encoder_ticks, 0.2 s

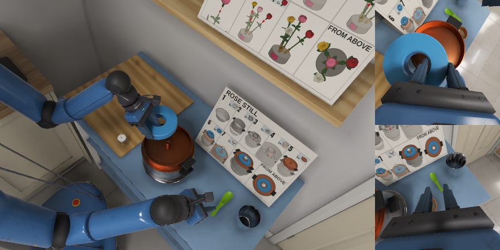R joints 18 9 106 13 -73 162, 612 -340 185, 69 1 -72, 1 -100 0, 30. L joints -24 19 111 12 -103 162, 538 -35 246, 32 -36 -88, -73 -68 1, 46. Torso joints 754. Base. Camera 389 -522 1050, 28 47 -83, 90 -42 6
2257,2153,3252,2201,1213,3894,30,1776,2265,3306,2179,878,3895,46,754,0,0,2048

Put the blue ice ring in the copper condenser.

2257,2153,3252,2202,1213,3894,30,1722,2311,3239,2174,906,3897,37,754,0,0,2048
